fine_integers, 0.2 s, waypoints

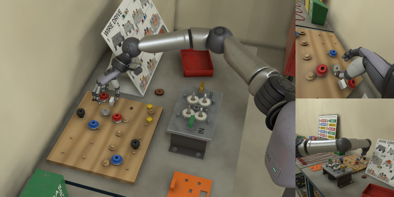R 548 -409 87, 3 31 -95, 99 13 7, 45, tips 12 11 105, 20 68 105, 5 68 105, -8 34 55. Base. Camera 575 604 1075, -12 -71 -70, -99 16 1
54757,-40924,8718,-19298,-22140,-3791,4463,1235,1064,10451,1982,6805,10533,506,6768,10524,-827,3405,5528,0,0,0

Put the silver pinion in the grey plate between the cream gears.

56004,-41554,6006,-19780,-21652,-3974,4494,1239,1044,10451,1979,6771,10535,504,6779,10524,-828,3402,5475,-7,8,1
